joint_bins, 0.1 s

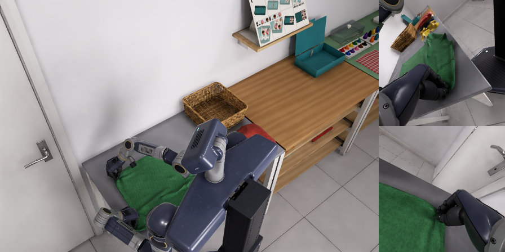R joints -10 55 -1 26 36 -58 -63, 651 2 817, 2 3 -100, 48 88 4, 0, tips 15 39 125, 22 52 126, 4 50 127, -12 47 122, -28 49 109. L joints 14 12 -7 90 41 -109 -96, 376 143 817, 0 -4 -100, 15 99 -4, 0, tips 15 -40 125, 21 -47 124, 5 -50 127, -13 -47 122, -28 -49 110. Torso joints 618. Base. Camera -355 614 2389, 43 -53 -73, -78 -63 0

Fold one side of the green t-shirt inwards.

129 127 129 130 129 127 127 0 128 128 128 128 128 128 128 128 128 128 128 128 128 128 128 128 127 128 131 128 128 128 0 128 128 128 128 128 128 128 128 128 128 128 128 128 128 128 128 128 128 128
